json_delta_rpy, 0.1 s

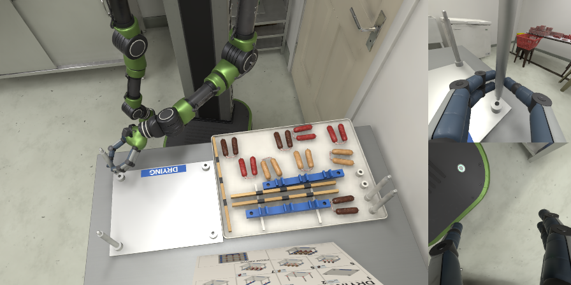R 146 -273 412, 14 -10 -99, 81 -57 17, 126, tips 0 -75 146, 12 74 147, -12 74 147. L 560 -174 883, 84 -48 -26, -50 -87 0, 10, tips 0 14 145, 12 -13 146, -12 -13 147. Base. Camera 959 277 1820, -49 -13 -87, -15 99 -6

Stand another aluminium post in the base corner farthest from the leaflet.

{"left": {"position": {"x": 0.0, "y": 0.1, "z": -2.0}, "grip": 0.00}}
